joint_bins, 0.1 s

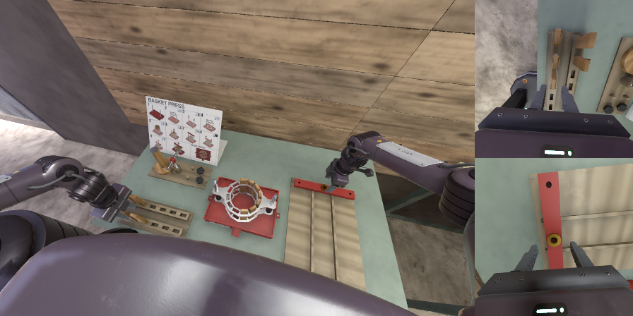R joints 77 29 -114 51 -58 9 27, 576 -293 86, 0 0 -100, -100 0 0, 66. L joints 89 115 -121 121 -62 -15 2, 215 460 161, 0 0 -100, 100 0 0, 30. Torso joints 850. Base. Camera 125 20 785, 56 15 -82, 26 -97 0

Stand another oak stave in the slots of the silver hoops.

128 128 128 128 128 128 128 152 127 127 125 127 131 127 128 69 128 128 128 128
